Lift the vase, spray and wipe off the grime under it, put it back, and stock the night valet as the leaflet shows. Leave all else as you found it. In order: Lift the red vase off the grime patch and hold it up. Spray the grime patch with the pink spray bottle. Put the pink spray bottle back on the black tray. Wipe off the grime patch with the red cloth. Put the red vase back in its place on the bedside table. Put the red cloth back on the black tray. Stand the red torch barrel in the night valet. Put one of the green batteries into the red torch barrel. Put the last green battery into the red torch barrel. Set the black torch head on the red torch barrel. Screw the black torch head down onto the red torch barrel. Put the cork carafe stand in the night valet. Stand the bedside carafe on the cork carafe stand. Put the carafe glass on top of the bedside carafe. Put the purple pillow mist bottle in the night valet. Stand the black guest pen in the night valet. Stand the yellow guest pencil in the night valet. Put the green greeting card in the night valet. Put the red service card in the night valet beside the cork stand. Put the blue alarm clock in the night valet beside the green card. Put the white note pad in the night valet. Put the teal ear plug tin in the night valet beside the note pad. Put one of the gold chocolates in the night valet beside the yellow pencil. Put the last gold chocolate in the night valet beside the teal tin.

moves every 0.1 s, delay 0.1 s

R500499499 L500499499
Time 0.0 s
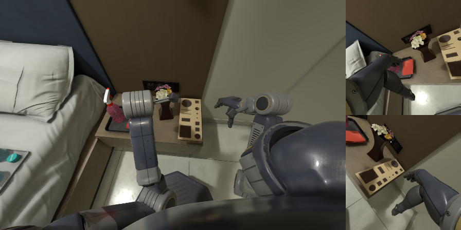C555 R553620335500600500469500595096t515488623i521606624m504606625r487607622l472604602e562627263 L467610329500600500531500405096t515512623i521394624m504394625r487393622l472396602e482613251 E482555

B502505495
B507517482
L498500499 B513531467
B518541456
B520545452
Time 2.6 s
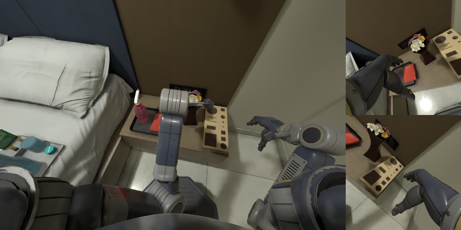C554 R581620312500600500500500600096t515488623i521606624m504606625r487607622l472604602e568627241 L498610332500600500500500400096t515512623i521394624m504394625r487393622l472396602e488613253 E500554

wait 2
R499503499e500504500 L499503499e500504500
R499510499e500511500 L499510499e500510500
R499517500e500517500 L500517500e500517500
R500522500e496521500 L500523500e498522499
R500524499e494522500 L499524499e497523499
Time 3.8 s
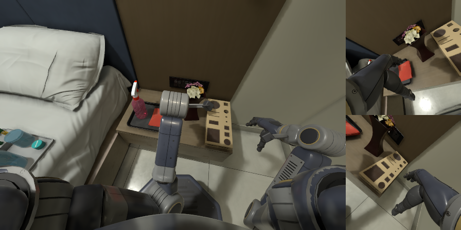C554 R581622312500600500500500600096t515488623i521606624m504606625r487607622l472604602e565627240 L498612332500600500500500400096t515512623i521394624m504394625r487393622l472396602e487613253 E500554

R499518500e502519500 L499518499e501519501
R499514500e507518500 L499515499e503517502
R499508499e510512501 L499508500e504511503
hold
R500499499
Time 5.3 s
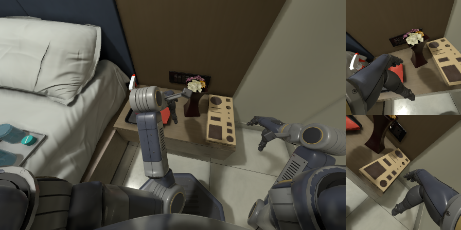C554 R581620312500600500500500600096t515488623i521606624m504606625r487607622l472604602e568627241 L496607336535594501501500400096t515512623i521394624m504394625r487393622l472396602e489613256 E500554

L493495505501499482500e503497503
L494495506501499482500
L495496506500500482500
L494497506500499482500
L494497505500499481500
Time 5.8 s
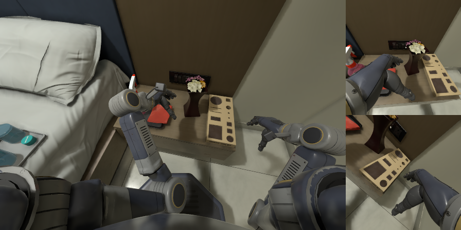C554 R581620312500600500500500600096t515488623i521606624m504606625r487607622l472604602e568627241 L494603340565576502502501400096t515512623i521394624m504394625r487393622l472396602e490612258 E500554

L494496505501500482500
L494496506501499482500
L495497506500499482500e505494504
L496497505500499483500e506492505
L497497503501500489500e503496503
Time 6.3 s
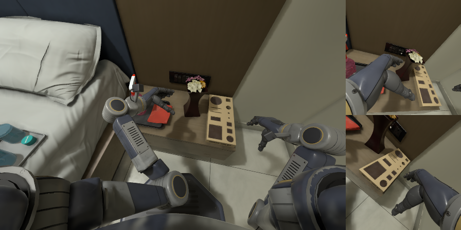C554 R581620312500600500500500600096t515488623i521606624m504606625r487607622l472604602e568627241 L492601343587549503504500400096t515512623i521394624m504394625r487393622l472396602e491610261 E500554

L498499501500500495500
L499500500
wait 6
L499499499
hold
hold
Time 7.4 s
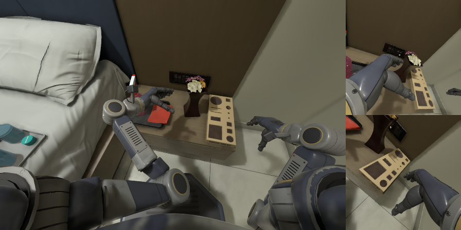C554 R581620312500600500500500600096t515488623i521606624m504606625r487607622l472604602e568627240 L492600344591542504504500400096t515512623i521394624m504394625r487393622l472396602e492609262 E500554

hold
L508512516t500496501i500505501m500505500r500505500l500503502
L516524532
L519528538501501500500i500506501m500505500r500505500l500503502
L520528539t500494500i500505500m500505500r500505500l500504502
L519528539t500496500i500502500m500501500r500505500l500504502e499493518
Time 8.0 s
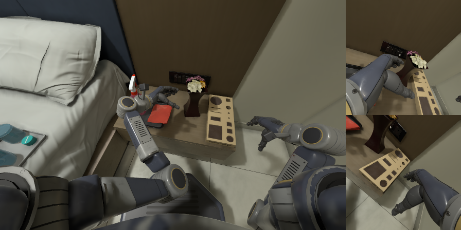C554 R581620312500600500500500600096t515488623i521606624m504606625r487607622l472604602e568627240 L499610358591542502503500400093t515508624i521401625m504399625r488399622l472399604e491609265 E500554

L520527537t500489502i500504501m500503500r500506500l500505502e500492520
L523525531t500497500i500503500m500503500r500503500l501500500e499493516
L526523524t500496500i500504500m500505500r500505500l501506502
L527519514m500505500r500505500
L529516506t500497500i500503500m500505500r500505500l500502501
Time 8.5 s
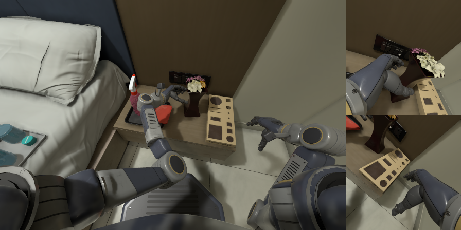C554 R581620312500600500500500600096t515488623i521606624m504606625r487607622l472604602e568627240 L512624374591542502502500400079t515499625i521407626m504404625r488406622l473405607e490605274 E500554

L530513502500500500500t500497500i500504500m500505500l500501501
L527512501t500488500i500505500m500503500
L517508500t501471498i500514500m500507500
L507503499t500496500i500502500m500502500
L502500499t500509500i500497500m499500500
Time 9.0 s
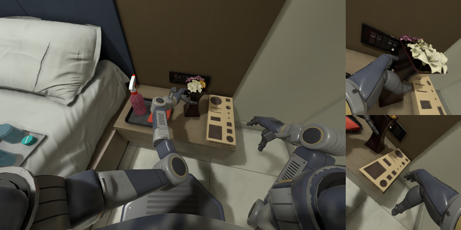C554 R581620312500600500500500600096t515488623i521606624m504606625r487607622l472604602e568627240 L525631376591542502502500400052t516482625i521417626m504412625r488410622l473408608e491605272 E500554

Lt499517500m500498500
Lt500510499
Lt500498500i500503500m500504500r500504500l500504501
Lt500496500m500505500r500505500
Lt500494500m500505500r500505500l500506501
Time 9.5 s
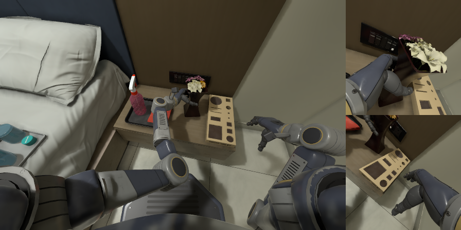C554 R581620312500600500500500600096t515488623i521606624m504606625r487607622l472604602e568627240 L525631376591542502503500400067t515495624i521413626m504413625r488412622l473410609e491605272 E500554

Lt500496500i500503500m500505500r500505500l500505500
Lt500496500i500503500m500505500r500505500l500504500
Lt500496500i500503500m500505500r500505500l500504500
Lt500496500i500504500m500499500r500505500l500504500
Lt500496500i500504500m500499500r500499500l500504500
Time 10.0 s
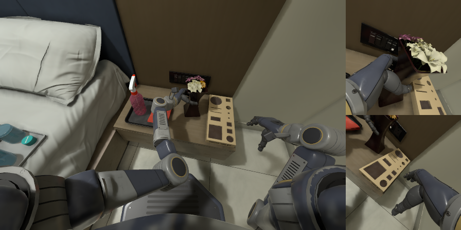C554 R581620312500600500500500600096t515488623i521606624m504606625r487607622l472604602e568627240 L525631376591542502503500400055t515488625i521417626m504419626r488418622l473418609e491605272 E500554

Lt500496500i500504500r500499500l500499500
Lt500496500i500505500
Lt500496500i500500499
Lt500501500i500501500
Lt501484497i500509499m500505499r500502500
Lt502467491i500520497m500510498r500504500l500501500
Lt504455483i499526494m500513497r500506499l500502500
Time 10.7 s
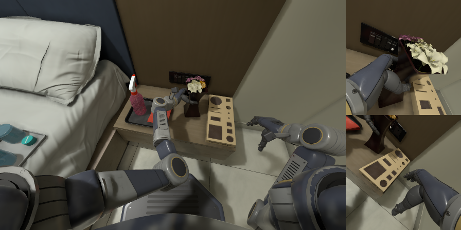C554 R581620312500600500500500600096t515488623i521606624m504606625r487607622l472604602e568627240 L525631376591542502503500400047t515482624i521420626m504419625r488419622l473417609e491605272 E500554

Li499526493r500507499
Lt505456483i499528493m500514497l500502500
hold
Li500528493l500502500
L499497500t505456482m501513497
L500488499
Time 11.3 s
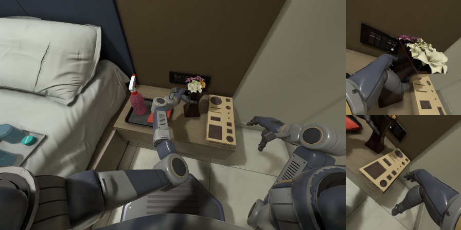C554 R581620312500600500500500600096t515488623i521606624m504606625r487607622l472604602e568627240 L525631376591542502503500400045t515481624i521421625m503421625r487420621l473419609e491605272 E500554

L499476499e508492501
L493461500501500499500e509488503
L483453501501500500500e507488507
L472453501e502489513
L464458502e498490518
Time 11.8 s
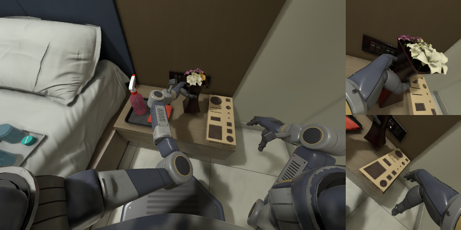C554 R581620312500600500500500600096t515488623i521606624m504606625r487607622l472604602e568627240 L521617376591542503503501400045t515481624i521421625m504421625r487420621l473420609e494601273 E500554

L461462502e496490521
L461462502e494488523
L461461502e492486526
L461462501e490485527
L461463501e488484528
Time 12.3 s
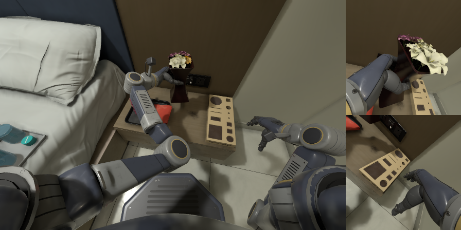C554 R581620312500600500500500600096t515488623i521606624m504606625r487607622l472604602e568627240 L501596377591542503503501400045t515481624i521421625m504421625r487420621l473420609e492594285 E500554

L461462502e485482529
L461462502e483480530
L461462502e481478529
L461462502e478477528
L461462502e475476527
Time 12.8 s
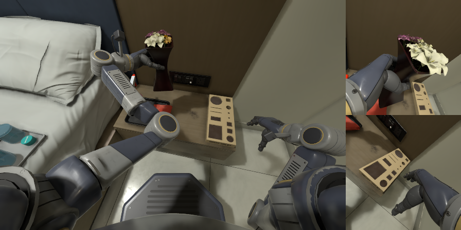C554 R581620312500600500500500600096t515488623i521606624m504606625r487607622l472604602e568627240 L480576378590543503503501400045t515481624i521421625m504421625r487420621l473420609e484584300 E500554

L461462501e473474526
L461462501
L461462501
L461462502
L461462502
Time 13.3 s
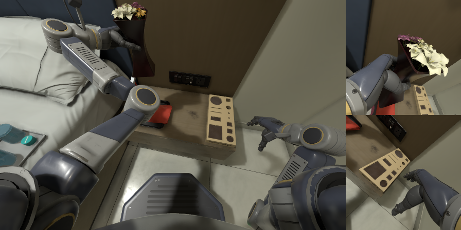C554 R582620312500600500500500600096t515488623i521606624m504606625r487607622l472604602e568627240 L458555379591542502502500400045t515481624i521421625m504421625r487420621l473420609e468570314 E500554

L461462501
L461462501
L464465501t504456482r501506499l500502500
L477476500
L491489499
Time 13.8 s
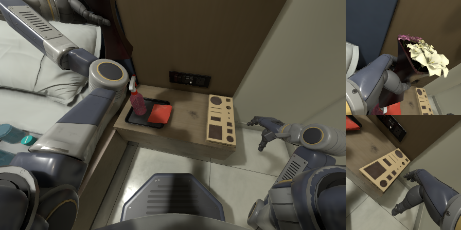C554 R582620312500600500500500600096t515488623i521606624m504606625r487607622l472604602e568627240 L437536381591542502502500400045t515481624i521421625m504421625r487420621l473420609e447554320 E500554

L499496499
hold
L500498499
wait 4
L500497498
hold
hold
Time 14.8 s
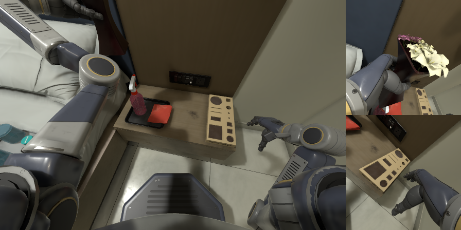C554 R582620312500600500500500600096t515488623i521606624m504606625r487607622l472604602e568627240 L435533381591542502502501400045t515481624i521421625m504421625r488421621l472420609e445552320 E500554

hold
R481498511499500508500 L500498499
R463497522498501515500
R457498525497501517500
R457498524498501518500
R457497524498501518500
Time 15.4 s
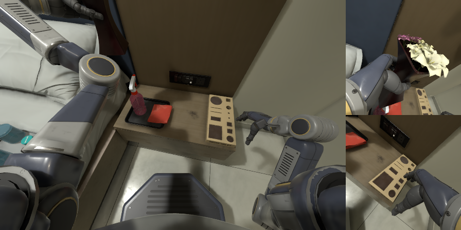C554 R568619319482598497500504600096t515488623i521606624m504606625r487607622l472604602e573626245 L435533381591542502502501400045t515481624i521421625m504421625r488421621l472420609e445552320 E500554

R457497525498501518500
R457498525498501518500e503498515 Lt503456482l501502500
R457498525498501517500e501498514
R457498525498501517500e497499514
R457498524498502518500e495500514
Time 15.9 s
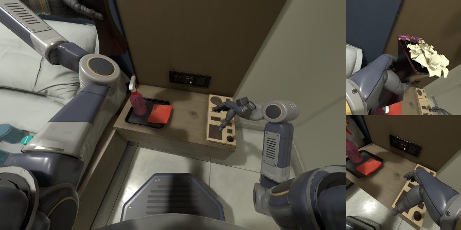C554 R543618333451587492500509600096t515488623i521606624m504606625r487607622l472604602e575625254 L435533381591542503503501400045t515481624i521421625m504421625r488420621l473420609e445552320 E500554

R457498525498502518500e494501513
R457499525499501518500e494500513
R457499525499501518500
R457499525498502518500
R456499525498502518500
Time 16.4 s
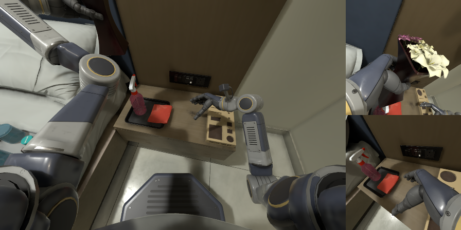C554 R517617347424565489497514599096t515488623i521606624m504606625r487607622l472604602e572624263 L435533381591542503503501400045t515481624i521421625m504421625r488420621l473420609e445552320 E500554

R456499524498502518500
R457499525498502518500
R457499525499502518500
R457500525499502518500
R456500525498502517500e487493522
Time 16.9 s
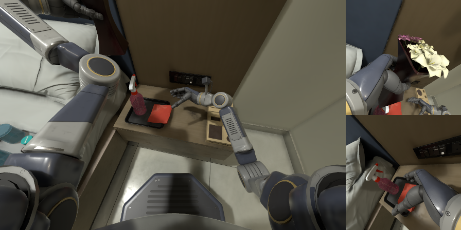C554 R491615361407535488494517598096t515488623i521606624m504606625r487607622l472604602e566623272 L435533381591542502503501400045t515481624i521421625m504421625r488420621l473420609e445552320 E500554

R456499525498502517500e484492524
R456499525498502518500
R456500525498502518500
R459500524498503516500 Lt505456482l500502500
R474500516499502510500
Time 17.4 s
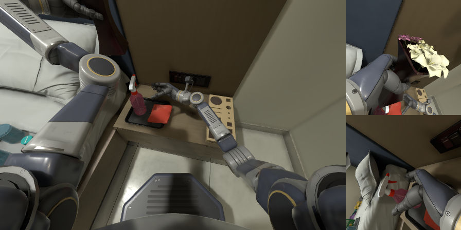C554 R466614375401501488489520597096t515488623i521606624m504606625r487607622l472604602e554619286 L435533381591542503503501400045t515481624i521421625m504421625r488420621l473420609e445552320 E500554

R490499506500502505500
R499499502
hold
hold
hold
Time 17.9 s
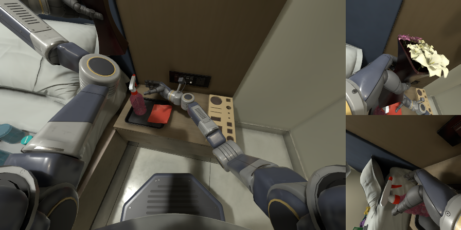C554 R458614379401491491489520597096t515488623i521606624m504606625r487607622l472604602e547617289 L435533381591542502502501400045t515481624i521421625m504421625r488420621l473420609e445552320 E500554

hold
hold
R501498499
R502497498
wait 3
R485498498t500501500i500499500r500495500l500497502
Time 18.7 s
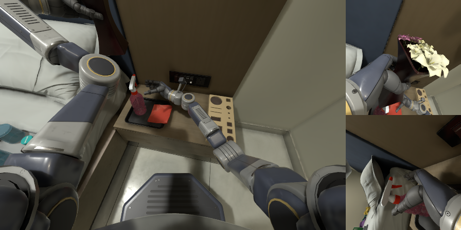C554 R459614379401491491489520597096t515488623i521606624m504606625r487607622l472604602e547617288 L435533381591542502502501400045t515481624i521421625m504421625r488420621l473420609e445552320 E500554

R470497497t500506502i500497501m500498500
R469497496t500503501m500497500r500498500l500498501
R475498496t500506501i500496501m500499500r500499500l500499501
R478497497t500509502i500494502m500499501
R480496497t500501500i500499500m500499500
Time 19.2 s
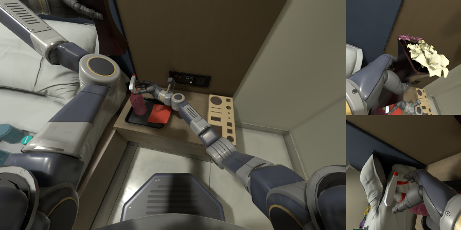C554 R445613378401491491489520597094t515494625i521601626m504604625r488602622l472601604e541615291 L435533381591542502502501400045t515481624i521421625m504421625r488420621l473420609e445552320 E500554

R487497498t500497500m500497500
R494498499
Ri500504499
Ri500507498
Rt500503500m500496500r500496500l500499501
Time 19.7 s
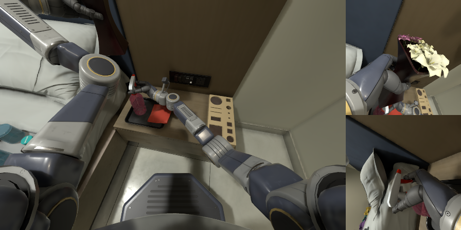C554 R440612378401491491489520597093t515493625i521600626m504602625r488602622l472601604e537614292 L435533381591542502502501400045t515481624i521421625m504421625r488420621l473420609e445552320 E500554

Rt500511500i500503499m500488500r500488500l501493503
Rt500511500r500488500l501492504
Rt500501500i500498501m500501500r500498500l500498501
Rt500503500i500492501m500501500r500499500l499499500
Ri500492501m500496500r500498500l500497501
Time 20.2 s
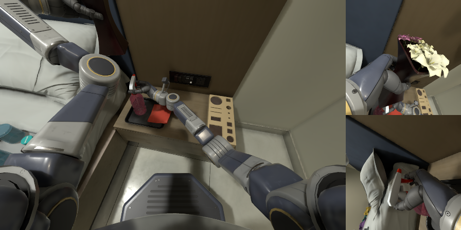C554 R440612378401491491489520597082t515501625i521603625m504594626r488592622l472594607e537614292 L435533381591542502502501400045t515481624i521421625m504421625r488420621l473420609e445552320 E500554

Rt500502500i500492500m500495500l500498501
Rt500502500i500509498m500495500l500498501
Ri500508498m500502500r500503500l500502499
Rt500506500i500504499m500501500l500502499
Rt500510500i500496501m500499500
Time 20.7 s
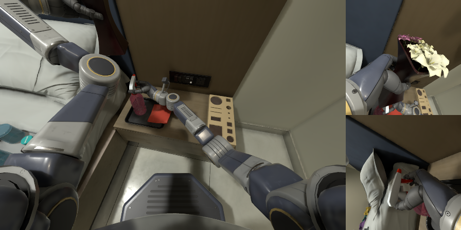C554 R440613378401491491489520597077t515504625i521602625m504591626r488591622l472592608e537614292 L435533381591542502502501400045t515481624i521421625m504421625r488420621l473420609e445552320 E500554

Rt500510500i500495502m500497500r500499500l500500501
Rt500508500i500495501m500495500r500497500l500498501
Rt500507499i500494500m500494499r500496500l500496502
Ri500496499r500497500
Rt501508499m500498500
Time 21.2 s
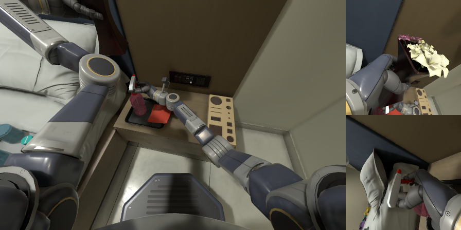C554 R440612378401491491489520597064t515511625i521594627m504586625r488589622l472591609e537614292 L435533381591542502502501400045t515481624i521421625m504421625r488420621l473420609e445552320 E500554

Rt501509499m500498500r500498500l500499500
Ri500497499m500494500r500497500l500497500
Rt500508499i500496500m500492500r500496500l500496500
Ri500496500
Rt500508499i500497500m500491499r500497500l500498500
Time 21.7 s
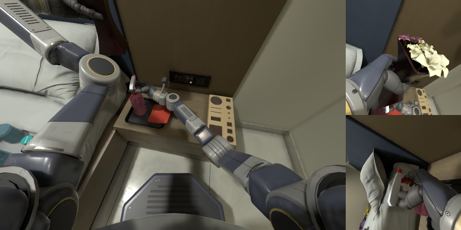C554 R440612378401491491489520597058t516515624i521589626m504588625r488585622l472586609e537614292 L435533381591542502502501400045t515481624i521421625m504421625r488420621l473420609e445552320 E500554

Rt500509499
R501496499r500498500l500499500 Lt505456482r500506499l500503500
R501487499e507496506
R501475499t500507500m500493500
R501459499t503506500
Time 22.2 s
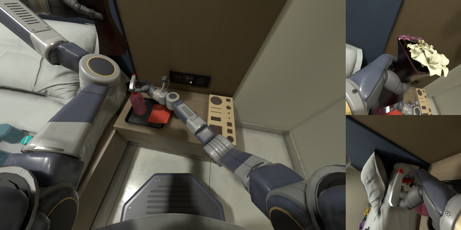C554 R440610377401491491489520597056t514516624i521587626m504586625r487583622l472584609e538613292 L435534381591542502502500400045t516481624i521421625m504421625r487421621l473421609e445552320 E500554

R504453497499500500500
R515459492496499500500t503508499m500492500r500499500l500499500
R527474485492499500500
R537490480489499499500e540502493
R542502476487498499500e537510482
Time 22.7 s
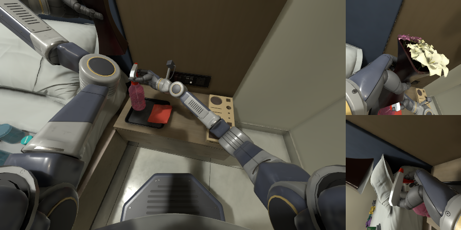C554 R448592373401491491489527596055t514516624i521587626m504585625r487582622l472583609e552608298 L435533381591542502502501400045t516481624i521421625m504421625r487421621l473421609e445552320 E500554

R544506475487498500500e531514475
R544506475487498500500e526514473
R544506476487498499500e523512472
R543507476487498499500t504506500r501499500e520511472
R543506476487498500500e517510471
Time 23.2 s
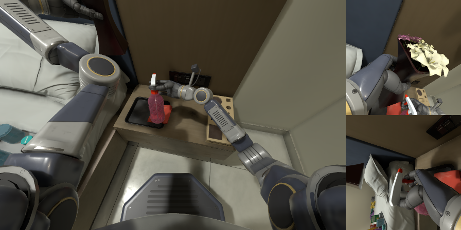C554 R472596360401491491488549586054t513517624i521587626m504585625r487582622l472583609e569615285 L435533381591542502502501400045t516481624i521421625m504421625r487421621l473421609e445552320 E500554

R543506476487497500500e514509471
R544506476487497499500e512508472
R544507475487497499500e510507473
R543507475486498500500t505506500e509505475
R543506476486498500500
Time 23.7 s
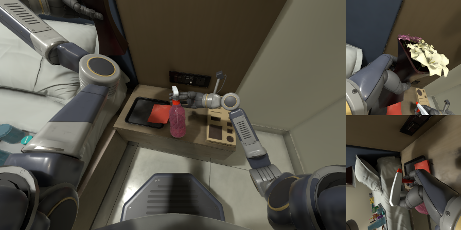C554 R496600347401491491487568572054t513517624i521587626m504585625r488582622l472583609e577620268 L435533381591542502502501400045t516481624i521421625m504421625r487421621l473421609e445552320 E500554

R543505476487497499500
R543506475487497499500
R544506475487497500500
R541510477487498500500t506504500
R532522482490498500500e501501484
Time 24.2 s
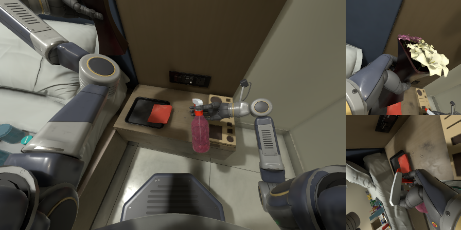C554 R520604335401490490487583554053t514518624i521587626m505585625r488581622l472583609e579622255 L435533381591542502502501400045t516481624i521421625m504421625r487421621l473421609e445552320 E500554

R521534487493498500500
R510542493
R503541498
R500526499
R499510499
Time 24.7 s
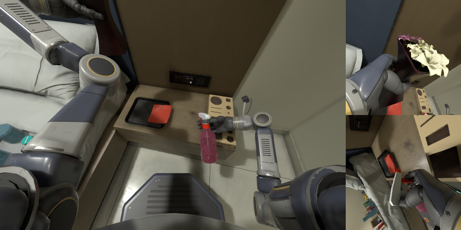C554 R528624330401489489486587547052t514519624i521587626m505585625r488581622l472583609e573626247 L435534381591542502502501400045t516481624i521421625m504421625r487421621l473421609e445552320 E500554

hold
R500499499498500499500
hold
hold
Lt503455481m501513497l500503500
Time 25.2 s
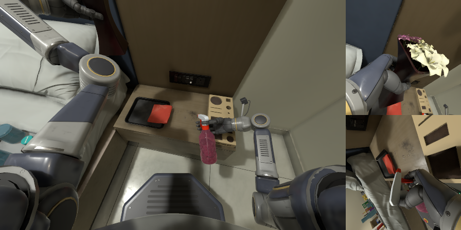C554 R528626330401490489486588546052t514519624i521587626m505584625r488581622l472583609e572626247 L435533381591542502502501400045t516481624i521421625m504421625r487421621l473421609e445552320 E500554

hold
hold
hold
R499499499498500500500
Rt506513498i499494500m498491499
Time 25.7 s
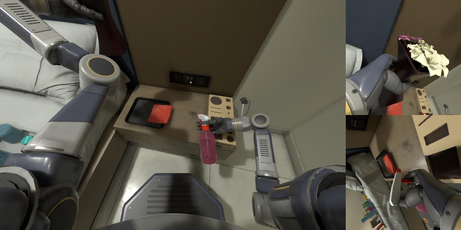C554 R528626330401490489486588546052t514519624i521587626m505585625r488581622l472583609e572626247 L435533381591542502502501400045t515481624i521421625m504421625r487421621l472421609e445552320 E500554

Rt507525494i499488500m498488498
Rt507530491i499485499m499486497
Rt506529491i500482498m500484498r500498500l500496501
Ri500481497m501486498r500495500l499494501
Rt503526492i500482498m501487499r500494500l499493501
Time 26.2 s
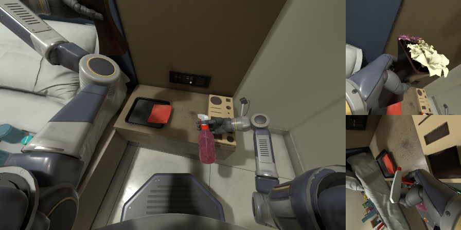C554 R528626330401489489486588546037t517527623i520582625m503577624r488580622l473585609e572626247 L435533381591542502502501400045t515481624i521421625m504421625r487421621l472421609e445552320 E500554

Rt503527491r500495500
hold
hold
R500476500t502525492i500487499m500490498l498496501
R499454500t501518495i500491499m500492498l498497501e521491511
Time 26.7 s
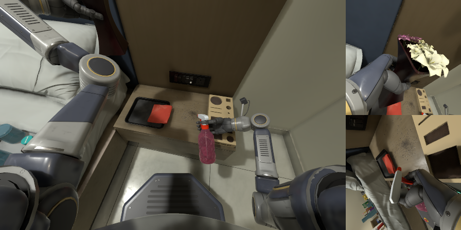C554 R528625330401489490486588545037t517526623i520580625m504575625r488575622l474583609e572626247 L435533381591542502502501400045t515481624i521421625m504421625r487421621l472421609e445552320 E500554

R491451503502500499500t501514497i500494500m500494499r500497499e522489515
R481458509505501500500t501511498i501495500r500498499l498498500e516491518
R468472517508501501500t501509499i501497501m500496500r500499500e507495520
R459485522510501502500t501509499i501498500r500501500e499498520
R455490524512502501500t502509499i500498500l498497500e495499521
